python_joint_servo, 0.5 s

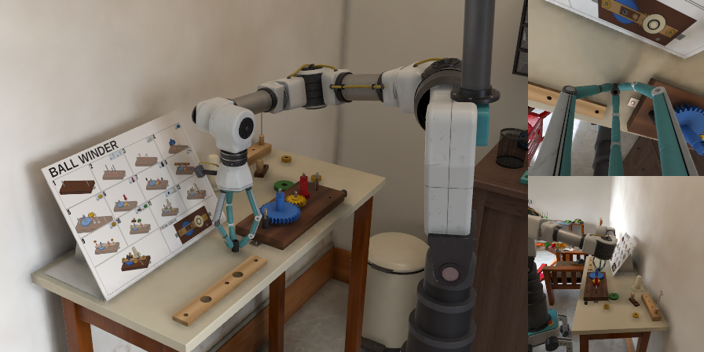R joints 79 33 -81 101 -102 93 6, 486 -46 24, 0 0 -100, -49 -87 0, 12, tips 0 -12 199, 10 5 199, -12 7 200. Torso joints 300. Base. Camera 63 1324 869, 23 -88 -43, -97 -25 1
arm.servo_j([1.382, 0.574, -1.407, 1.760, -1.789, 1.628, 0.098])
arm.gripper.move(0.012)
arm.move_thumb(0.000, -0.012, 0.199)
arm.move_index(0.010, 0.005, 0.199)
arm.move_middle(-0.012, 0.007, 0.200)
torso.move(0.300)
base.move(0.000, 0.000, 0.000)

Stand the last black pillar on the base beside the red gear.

arm.servo_j([1.436, 0.685, -1.360, 1.830, -1.717, 1.688, 0.077])
arm.gripper.move(0.000)
arm.move_thumb(0.000, -0.006, 0.197)
arm.move_index(-0.001, 0.000, 0.195)
arm.move_middle(-0.001, 0.001, 0.195)
